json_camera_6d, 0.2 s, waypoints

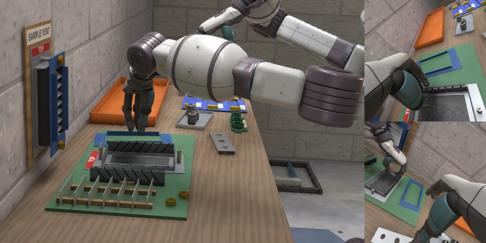R 91 -177 1620, -5 96 26, -100 -6 1, 119, tips 21 -14 152, 30 130 154, 6 130 155. L -119 12 1477, -4 95 30, 42 29 -86, 20, tips 21 -38 153, 30 -78 154, 6 -78 154. Base. Camera 512, 5 -96 -26
{"right": {"position": [0.091, -0.177, 1.620], "rotation": [-0.029, 0.263, -0.964, -0.998, -0.056, 0.015], "gripper": 0.119, "thumb": [0.021, -0.014, 0.152], "index": [0.030, 0.130, 0.154], "middle": [0.006, 0.130, 0.155]}, "left": {"position": [-0.119, 0.012, 1.477], "rotation": [0.906, -0.087, 0.414, 0.421, 0.290, -0.860], "gripper": 0.020, "thumb": [0.021, -0.038, 0.153], "index": [0.030, -0.078, 0.154], "middle": [0.006, -0.078, 0.154]}, "base": [0.000, 0.000, 0.000]}

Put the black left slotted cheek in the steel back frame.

{"right": {"position": [0.091, -0.177, 1.620], "rotation": [-0.029, 0.263, -0.964, -0.998, -0.056, 0.015], "gripper": 0.119, "thumb": [0.021, -0.014, 0.152], "index": [0.030, 0.130, 0.154], "middle": [0.006, 0.130, 0.155]}, "left": {"position": [-0.119, 0.014, 1.467], "rotation": [0.824, -0.129, 0.551, 0.564, 0.275, -0.779], "gripper": 0.021, "thumb": [0.021, -0.037, 0.153], "index": [0.029, -0.079, 0.154], "middle": [0.006, -0.077, 0.154]}, "base": [0.000, 0.000, 0.000]}
